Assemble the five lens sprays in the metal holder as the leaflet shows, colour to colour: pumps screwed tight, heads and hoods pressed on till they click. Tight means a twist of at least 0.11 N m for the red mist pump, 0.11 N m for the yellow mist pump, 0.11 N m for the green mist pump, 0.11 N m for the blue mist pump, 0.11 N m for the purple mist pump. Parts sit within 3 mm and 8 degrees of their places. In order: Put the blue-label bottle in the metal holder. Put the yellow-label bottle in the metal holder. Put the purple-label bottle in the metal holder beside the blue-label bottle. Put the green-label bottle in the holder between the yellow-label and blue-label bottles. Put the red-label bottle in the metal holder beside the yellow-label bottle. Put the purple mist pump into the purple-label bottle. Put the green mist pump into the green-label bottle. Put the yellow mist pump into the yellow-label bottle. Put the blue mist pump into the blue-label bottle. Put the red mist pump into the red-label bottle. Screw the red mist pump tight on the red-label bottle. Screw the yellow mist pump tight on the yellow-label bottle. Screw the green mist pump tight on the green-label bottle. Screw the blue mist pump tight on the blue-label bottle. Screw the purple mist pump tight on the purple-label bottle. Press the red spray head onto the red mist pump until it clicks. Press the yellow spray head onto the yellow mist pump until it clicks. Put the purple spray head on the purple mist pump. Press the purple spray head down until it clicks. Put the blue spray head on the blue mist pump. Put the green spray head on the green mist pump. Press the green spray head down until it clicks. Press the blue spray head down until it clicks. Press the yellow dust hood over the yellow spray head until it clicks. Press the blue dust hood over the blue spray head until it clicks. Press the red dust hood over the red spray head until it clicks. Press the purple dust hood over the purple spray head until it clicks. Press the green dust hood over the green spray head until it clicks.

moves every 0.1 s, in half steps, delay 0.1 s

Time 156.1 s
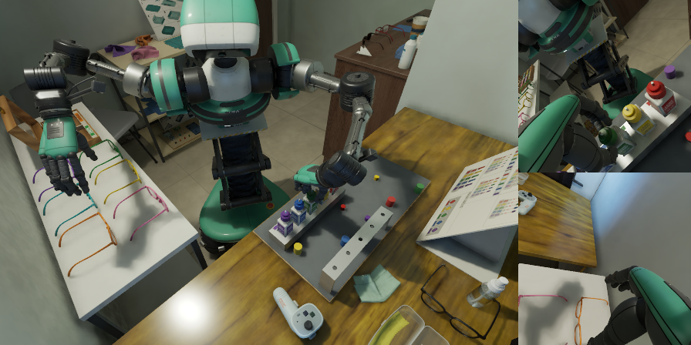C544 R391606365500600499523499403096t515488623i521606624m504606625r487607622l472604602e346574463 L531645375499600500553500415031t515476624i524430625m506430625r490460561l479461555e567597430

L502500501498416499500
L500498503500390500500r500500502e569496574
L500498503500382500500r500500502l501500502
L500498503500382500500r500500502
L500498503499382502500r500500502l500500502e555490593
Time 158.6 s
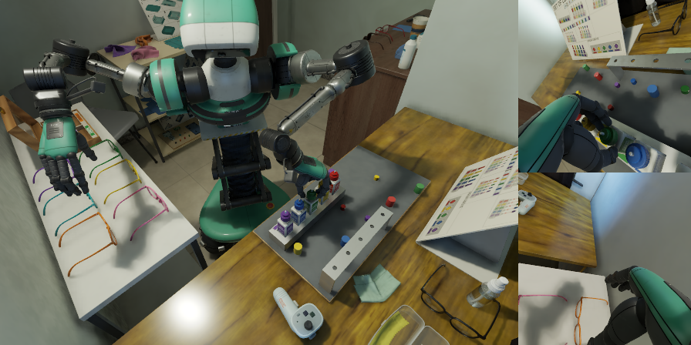C544 R391606365500600499523499403096t515488623i521606624m504606625r487607622l472604602e346574463 L530645376499600500401499486032t515476624i524430625m506429625r490460566l479461560e562576432

L501498498502494501500t500497500i500504500m500503500
L501500498502490501500t500496500i500505500m500504500
L500500500500492500500t500496500i500505500m500504500
L500500500500506500500t500496500i500505500m500505500
L500500500500548500500t500496500m500504500
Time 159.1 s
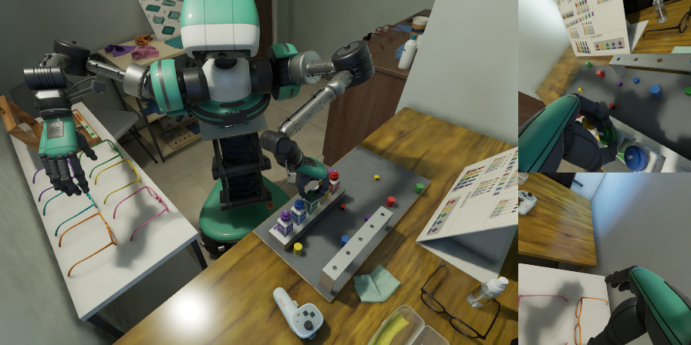C544 R391606365500600499523499403096t515488623i521606624m504606625r487607622l472604602e346574463 L530645376498600500402498481024t515473624i524434625m506433625r490460566l479461560e561577432

L502500501500590500500t501494499i499503499m500502499e542482544
L500500503500614500500t502480494i498509497m500507497r500500498l500500498
L499500504497620500500t503469487i497515494m500513494r500500497l501500497
L500500503499620502500t502472488r500500497e577516585
L502500501499618502500t502473489i498516494m500514494r500500497l501499497
